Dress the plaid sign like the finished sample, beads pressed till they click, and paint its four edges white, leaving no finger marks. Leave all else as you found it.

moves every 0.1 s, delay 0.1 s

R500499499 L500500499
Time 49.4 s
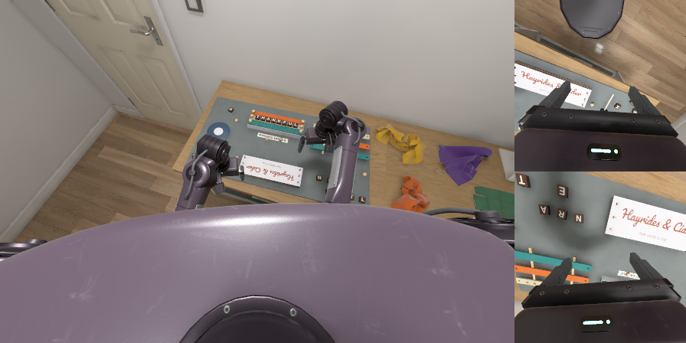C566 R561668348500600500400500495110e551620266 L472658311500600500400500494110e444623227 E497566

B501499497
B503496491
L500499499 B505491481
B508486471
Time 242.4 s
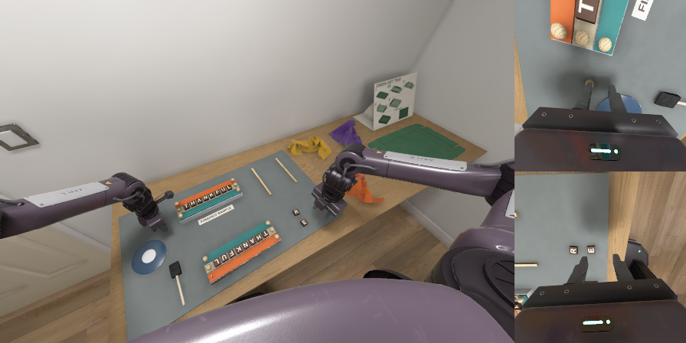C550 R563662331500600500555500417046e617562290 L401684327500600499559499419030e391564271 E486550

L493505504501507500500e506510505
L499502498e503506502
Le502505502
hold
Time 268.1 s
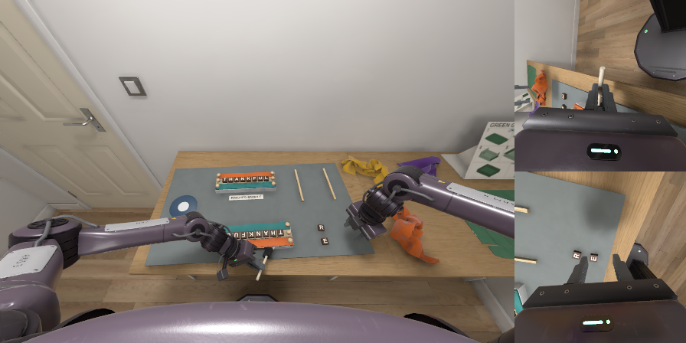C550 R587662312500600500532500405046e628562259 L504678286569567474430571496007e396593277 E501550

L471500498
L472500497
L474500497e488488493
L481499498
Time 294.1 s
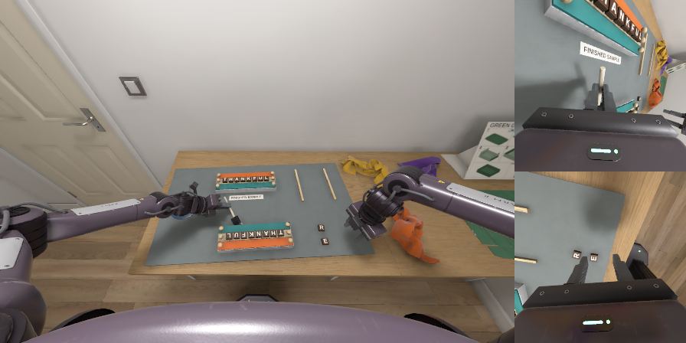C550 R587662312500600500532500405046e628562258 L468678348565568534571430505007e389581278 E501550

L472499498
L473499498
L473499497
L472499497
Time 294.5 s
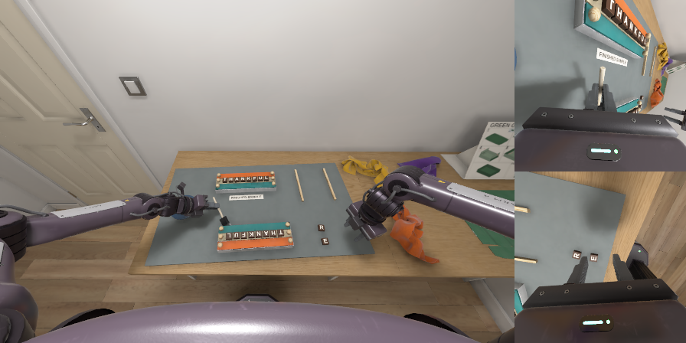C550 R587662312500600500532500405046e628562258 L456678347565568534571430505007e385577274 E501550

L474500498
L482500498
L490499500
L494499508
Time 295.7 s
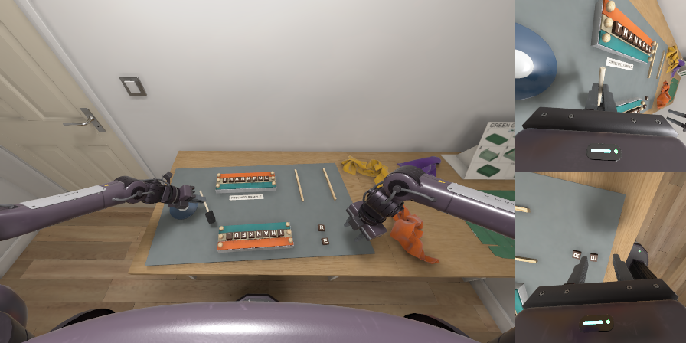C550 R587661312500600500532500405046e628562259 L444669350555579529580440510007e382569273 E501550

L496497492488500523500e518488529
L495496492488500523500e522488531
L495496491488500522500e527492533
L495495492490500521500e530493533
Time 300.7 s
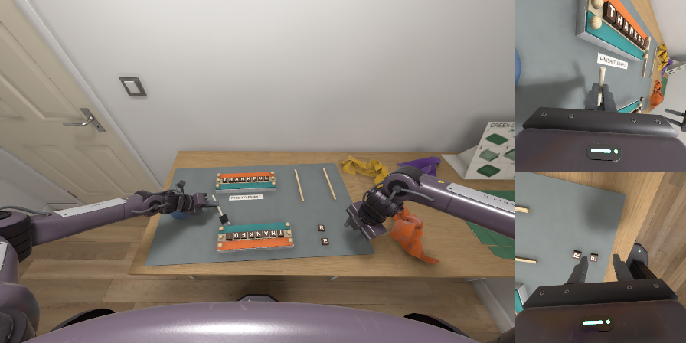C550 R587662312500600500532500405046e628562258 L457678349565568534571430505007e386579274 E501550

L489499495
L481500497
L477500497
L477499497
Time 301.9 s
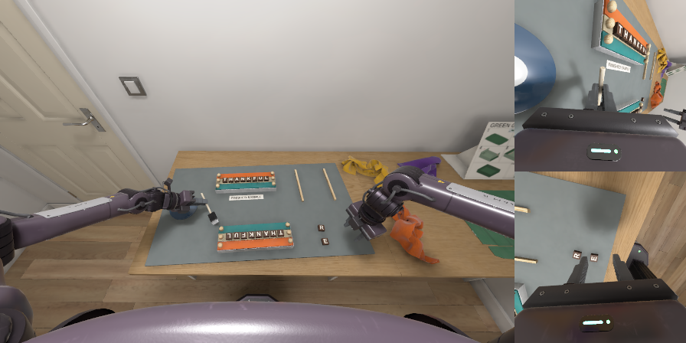C550 R587662312500600500532500405046e628562258 L444675351565568535571430505007e383575271 E501550

L498487494491500515500
L497495492488500520500
L496497492488500522500
L495497492488500523500
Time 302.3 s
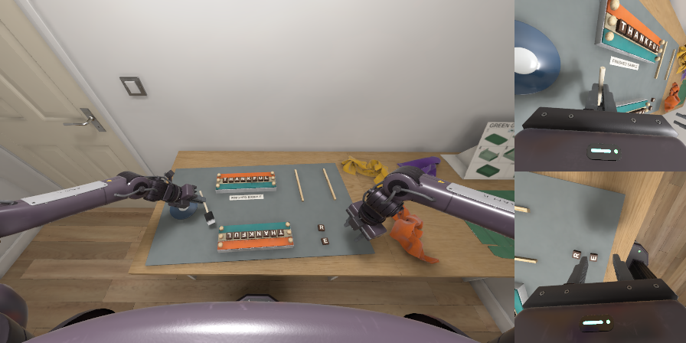C550 R587662312500600500532500405046e628562259 L443669349548584526584448512007e382568275 E501550

L495497491487500523500
L495496491488500522500
L495495492489500520500
L496495493490500517500
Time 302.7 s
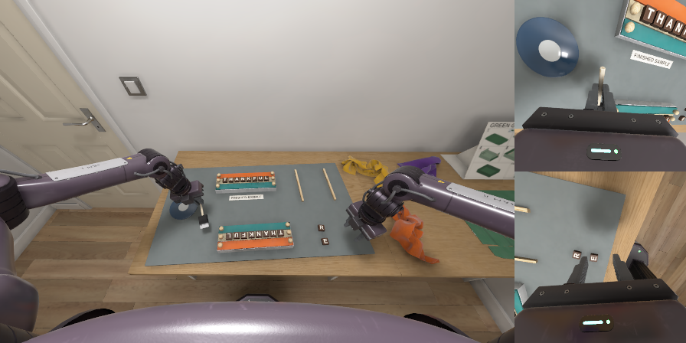C550 R587662312500600500532500405046e628562258 L441668346517598509596481519007e390564286 E501550

L498497495494500511500
hold
L499500498
L498500498500500500500
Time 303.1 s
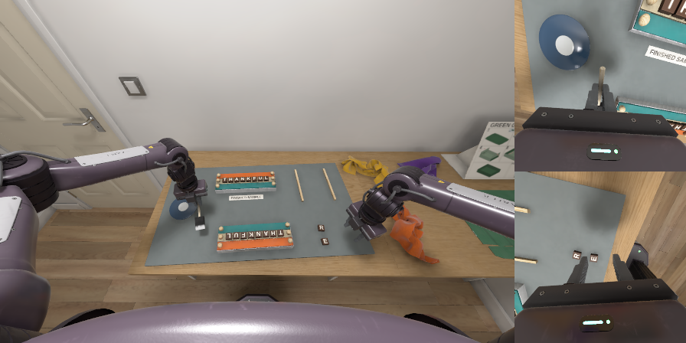C550 R587662311500600500532500405046e628562258 L440667344500600500598500520007e397563293 E501550

hold
L500500499
hold
hold
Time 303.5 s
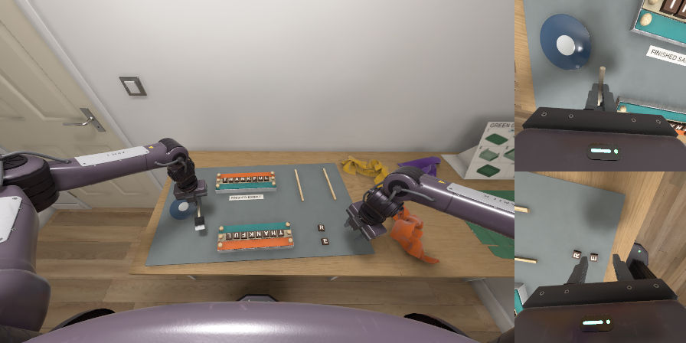C550 R587662312500600500532500405046e628562258 L440667344500600500598500520007e398563293 E501550

L488500506502495502500e502498502
L473501515505489504500e500496501
L458501525509484506500e497499498
L447502532511479508500
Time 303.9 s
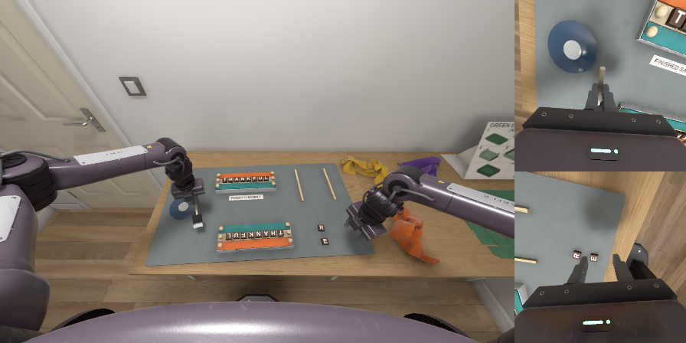C550 R587662312500600500532500405046e628562258 L434667347497600503596502527007e397562293 E501550

L443502534513477507500
L444503533514478507500
L450507528513480506500
L461512523511484504500
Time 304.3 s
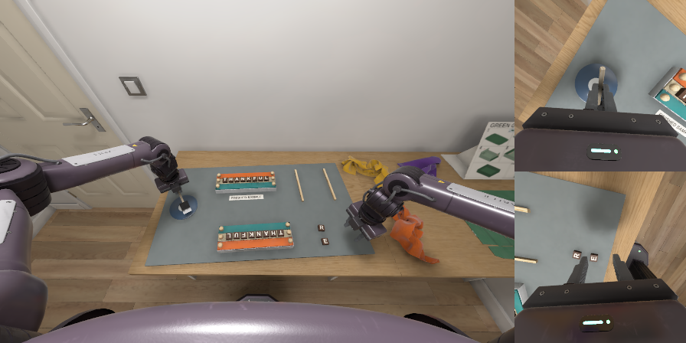C550 R587662312500600500532500405046e628562258 L411669362483597517582504558007e395564291 E501550

L478517513507491502500
L494517504
L500511499
hold
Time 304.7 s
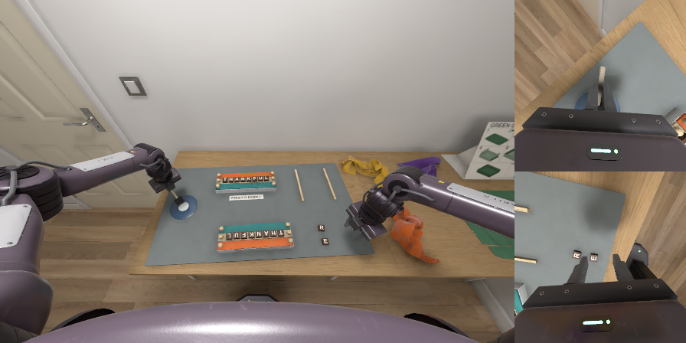C550 R587662311500600500532500405046e628562258 L400676369476594524571500570007e398569292 E501550

hold
hold
L501491499
L502483498
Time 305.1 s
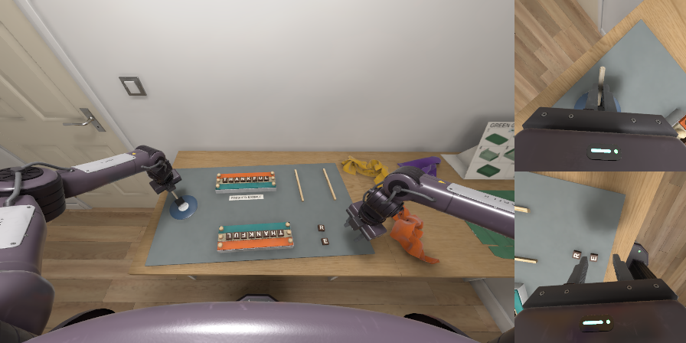C550 R587662311500600500532500405046e628562258 L399677369476594524572500570007e398569292 E501550

L506478491503496499500
L511478482507492499500
L520484469512486498500
L529492458517480496500e479498476
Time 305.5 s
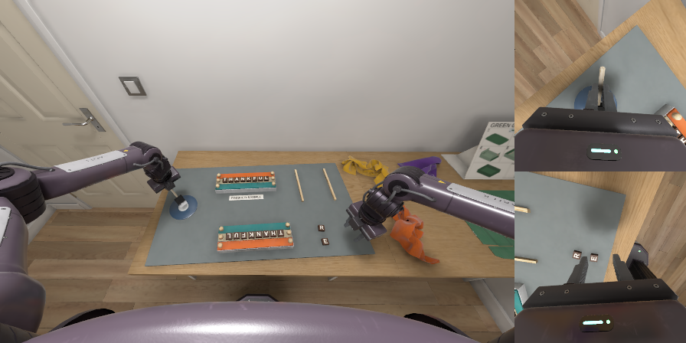C550 R587662311500600500532500405046e628562258 L402668365475593528568496574007e391565287 E501550

L533497453519478495500
L534499453519478493500
L534502454520479492500
L534503454521480491500
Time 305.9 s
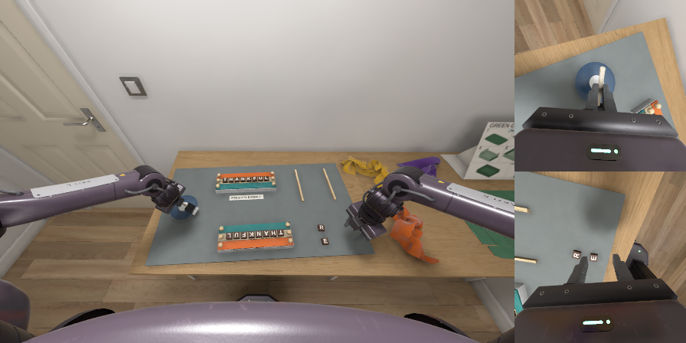C550 R587662312500600500532500405046e628562259 L416666346470585544540470586007e383566277 E501550

L533506454521481490500
L532509455520482490500e509512509
L528515460517485491500e521507528
L521519470514489493500
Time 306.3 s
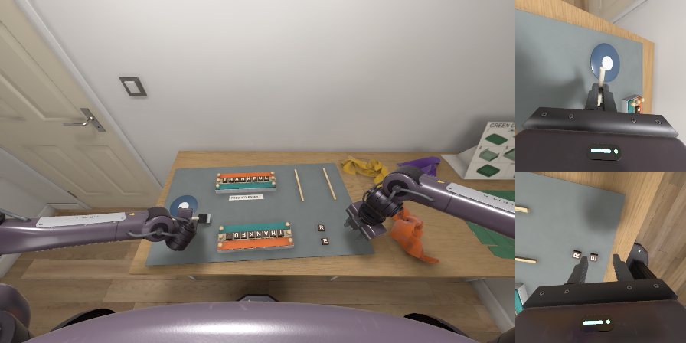C550 R587662312500600500532500405046e628562259 L431669326467573559508440579007e383572275 E501550

L510520484508494496500
L503519494
L499512497
hold
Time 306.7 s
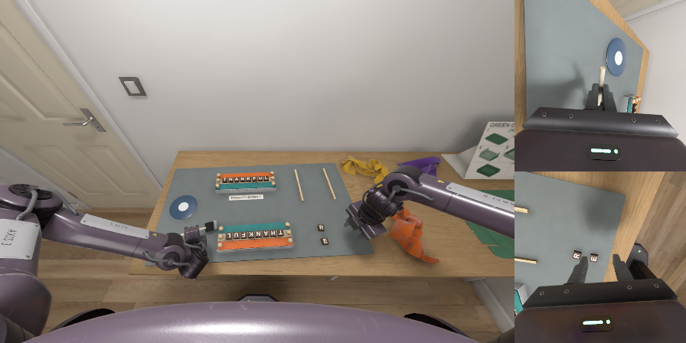C550 R587662312500600500532500405046e627562259 L437677318465567565496429571007e393575286 E501550

hold
hold
L507499500500500499500
L513500500500501498500
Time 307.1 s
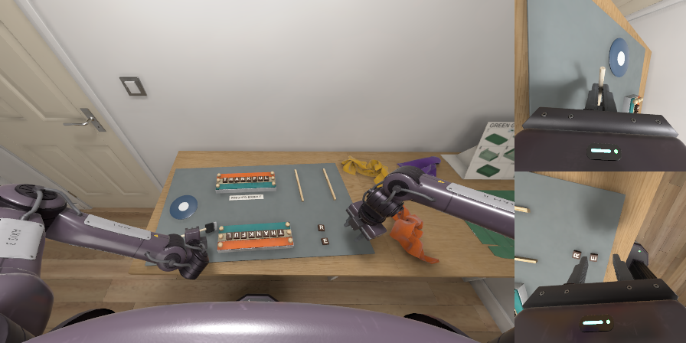C550 R587662312500600500532500405046e628562259 L437678318465568565496430571007e394576287 E501550

L511500499
L507499497
L503499487
L502500477
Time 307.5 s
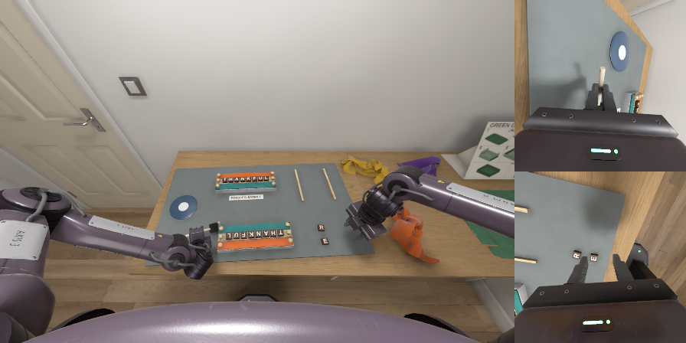C550 R587662312500600500532500405046e628562259 L441678318467568565495430571007e395578286 E501550

L501500473
L501499473
L501499473
L501500473
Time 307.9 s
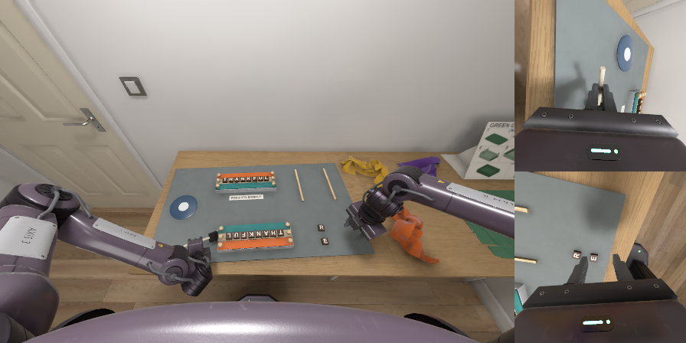C550 R587662312500600500532500405046e628562259 L442678307467568565495430571007e398578289 E501550

L501500473e507508502
L501500472e505510499
L502500472e504512497
L501500474e502512495
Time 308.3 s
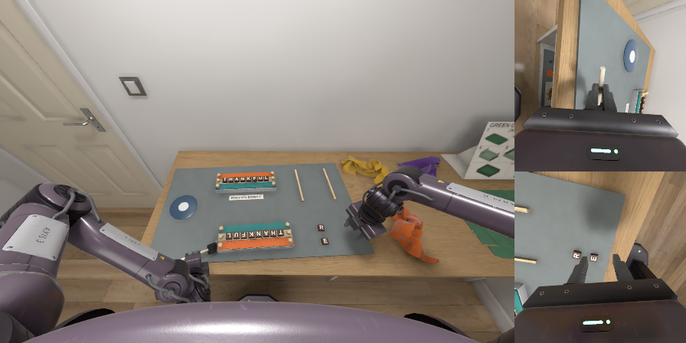C550 R587662312500600500532500405046e628562259 L443678297467568565495430571007e401581290 E501550

L500500481e501510495
L499500489e500505497
L491500495e497498499
L483498497e495492500
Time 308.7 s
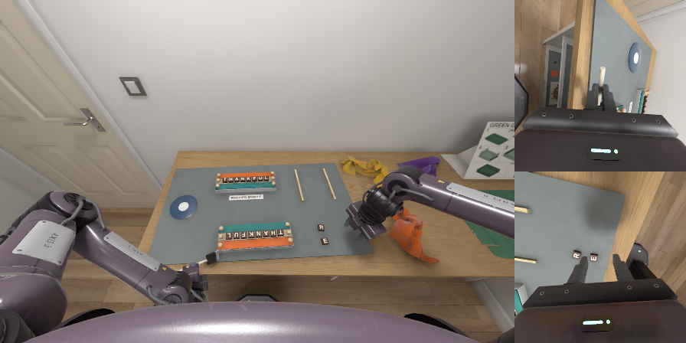C550 R587662312500600500532500405046e628562259 L443678288467568565495430571007e402585289 E501550

L487492498e491491497
L494485500500499499500e485492491
L496480511498495494500e474481486
L494479525496489487500e466468481
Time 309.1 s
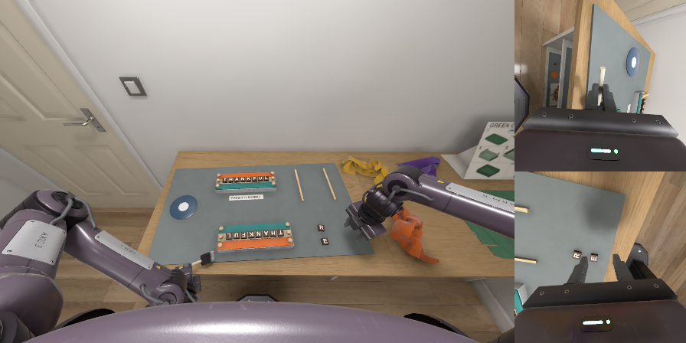C550 R587662312500600500532500405046e628562259 L439676287467568565495430571007e398582287 E501550

L491485541493481479500e459464469
L489490552490475473500e463472460
L488492552490475475500e477485471
L490493542491478480500e492491489
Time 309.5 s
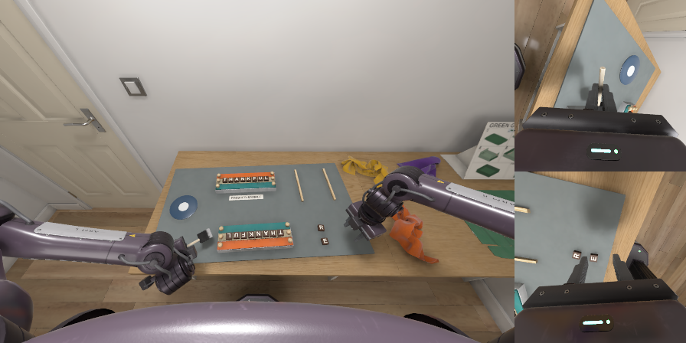C550 R587662312500600500532500405046e628562259 L435668304474583549456445571007e382569274 E501550

L495495525494486488500
L499497509497494496500
hold
hold
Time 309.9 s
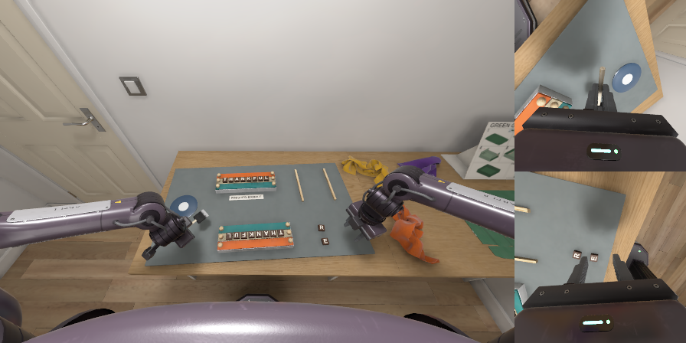C550 R587662312500600500532500405046e628562258 L432666316482592535432462563007e380566271 E501550

hold
hold
L490501507495500500500
L478503515489499500500
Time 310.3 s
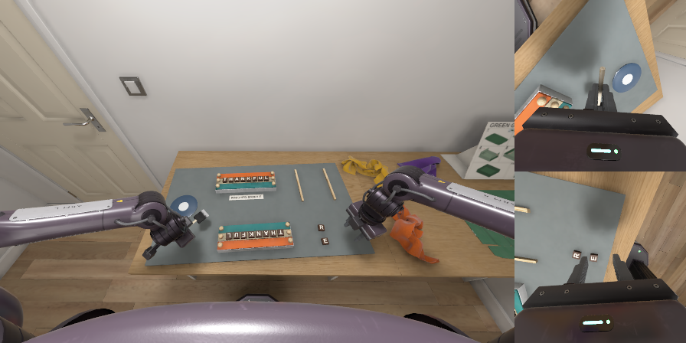C550 R587662312500600500532500405046e628562259 L432666316481592536432462563007e380566272 E501550

L466504524483498501500
L457504530478498502500
L456503531477498501500e521498531
L459502529478497501500e529492539
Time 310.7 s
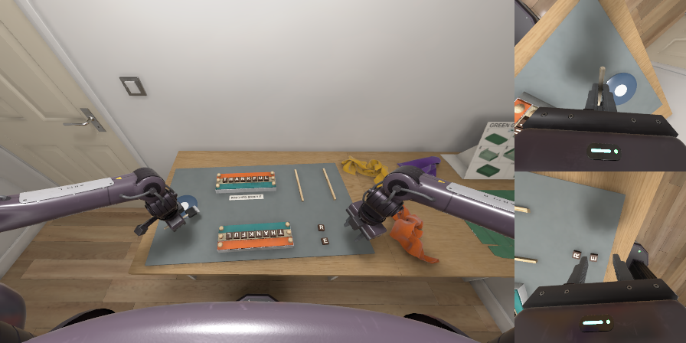C550 R587662312500600500532500405046e628562259 L421668325480597516431474568007e383565277 E501550

L464504525481497502500e536494541
L470508521485498502500e541501539
L477512515489499501500e541506534
L487515509495499501500
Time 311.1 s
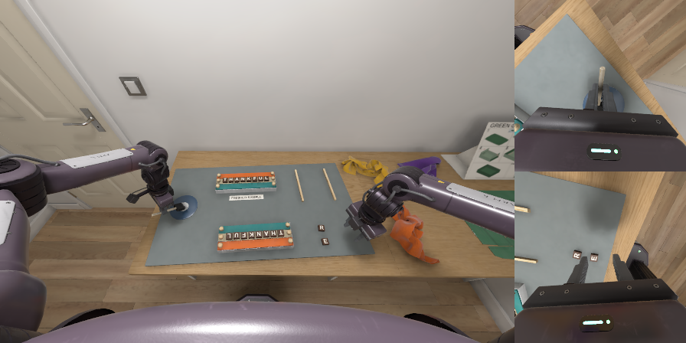C550 R587662312500600500532500405046e628562258 L403671337478596481429498570007e397563292 E501550

L495515503
L498509498
hold
hold
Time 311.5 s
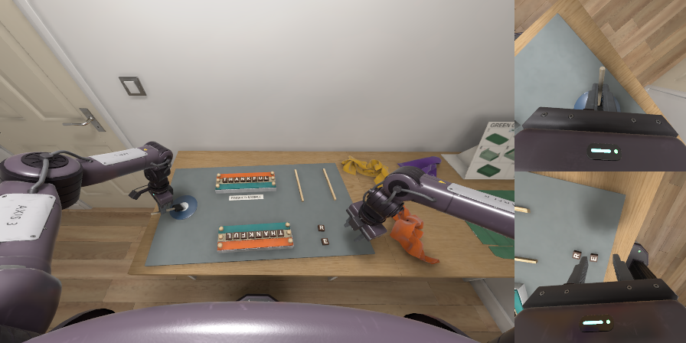C550 R587662311500600500532500405046e628562258 L399676340478595477428500570007e404566297 E501550

hold
L500493499
L500484498
L499472498
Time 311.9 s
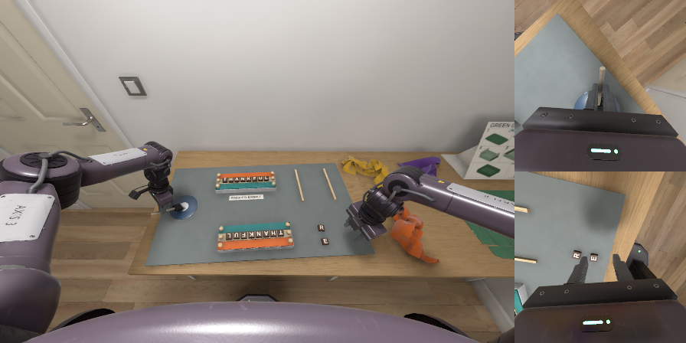C550 R587662311500600500532500405046e628562258 L399675340478595477428500570007e404566297 E501550

L499463498
L500459499e495474500
L500463498e497474500
L500477498
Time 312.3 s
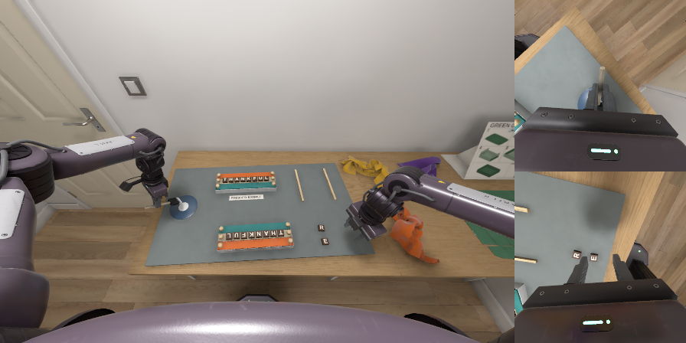C550 R587662311500600500532500405046e628562258 L399661340478595477428500570007e399557295 E501550

L500492498
hold
hold
hold
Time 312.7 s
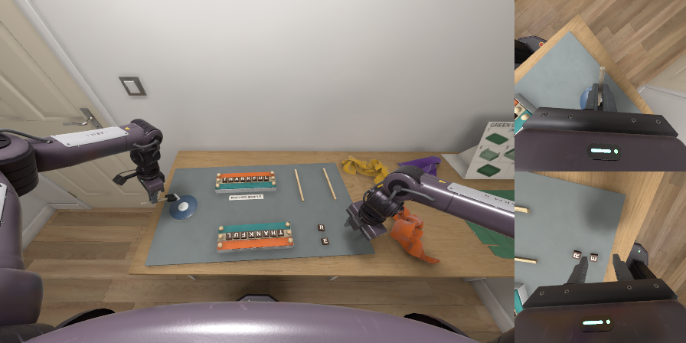C550 R587661312500600500532500405046e628562258 L399655340478595477428500570007e398552295 E501550

hold
hold
L500499499 B496495500
B488486500
B480476501
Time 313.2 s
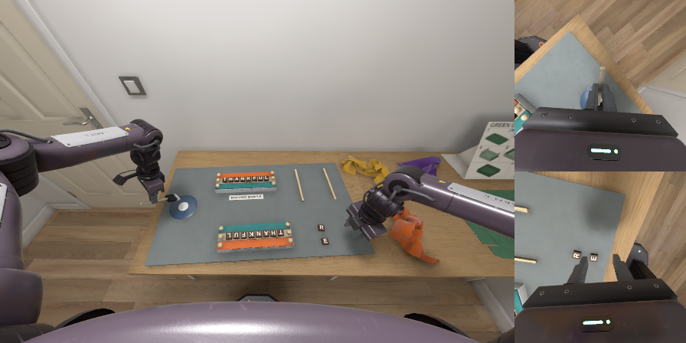C551 R587661311501600500532499405046e629562258 L400655340478595477428500570007e399552294 E501550

B473468501
B467461500
B463456500
B461453501
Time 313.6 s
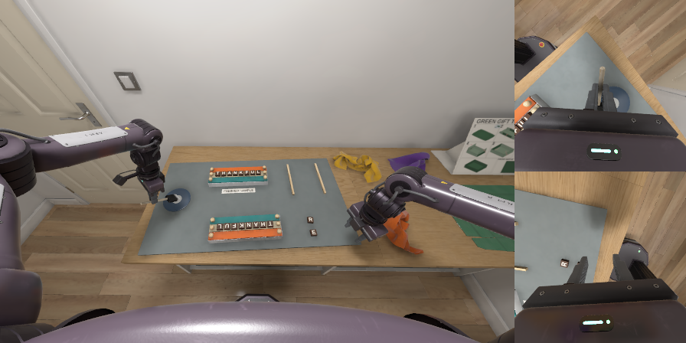C551 R588661311501600500532500405046e629562257 L400655340478595477428500570007e399552293 E501550

B460453502
B461454501
B464457501
B468462501
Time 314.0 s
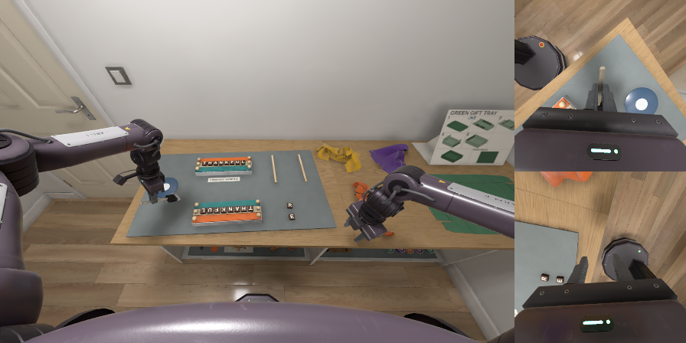C550 R587661312500600500532500405046e628562258 L399655340478595477428500570007e398552295 E501550

B473468501
B480476500
B488486500
hold
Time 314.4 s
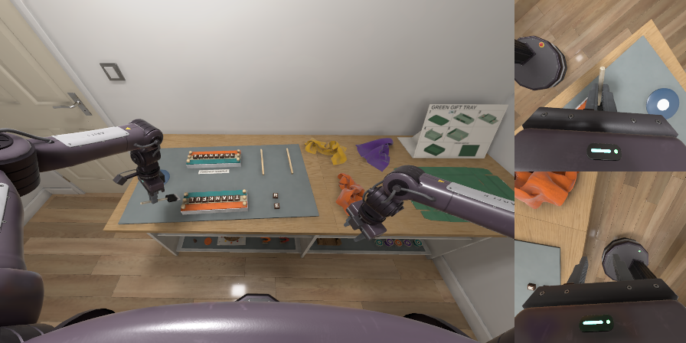C550 R586662312500600500532500405046e627562260 L399654341477595477428500570007e397553296 E501550

hold
hold
hold
hold
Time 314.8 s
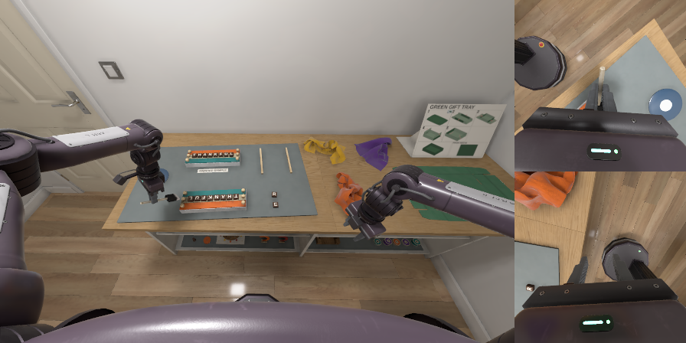C551 R587661312501600500532499405046e628562258 L399655340478595477428500570007e399553294 E501550

hold
hold
hold
hold
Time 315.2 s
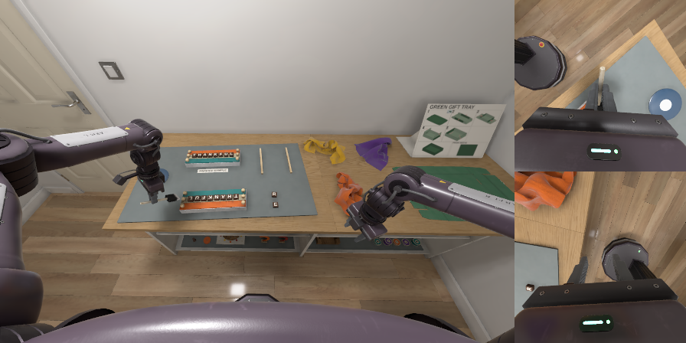C550 R587661312500600500532500405046e628562258 L399654340478595477428500570007e398552295 E501550

hold
hold
hold
E512493
